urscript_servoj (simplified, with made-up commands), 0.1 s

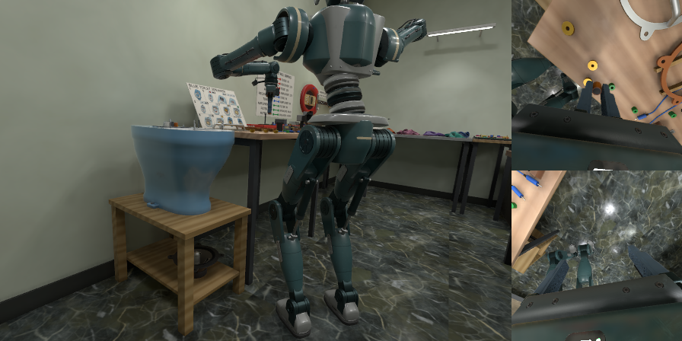R joints -23 122 24 126 114 -72 45, 348 -296 1025, 0 0 -100, 0 -100 0, 110. L joints 67 39 -73 116 75 -100 141, 391 131 913, 0 0 -100, 92 -38 0, 16. Torso joints 392. Base. Camera -878 643 846, 93 -33 -18, -33 -94 5
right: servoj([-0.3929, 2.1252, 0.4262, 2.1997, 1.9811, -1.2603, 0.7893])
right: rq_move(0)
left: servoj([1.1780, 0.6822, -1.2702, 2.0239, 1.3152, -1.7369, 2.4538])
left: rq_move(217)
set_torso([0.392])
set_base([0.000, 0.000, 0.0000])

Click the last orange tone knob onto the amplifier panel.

right: servoj([-0.3923, 2.1258, 0.4266, 2.2002, 1.9810, -1.2605, 0.7902])
left: servoj([1.1624, 0.8442, -1.2244, 2.0526, 1.3471, -1.7244, 2.3556])
left: rq_move(254)
set_base([0.000, 0.000, -0.0001])
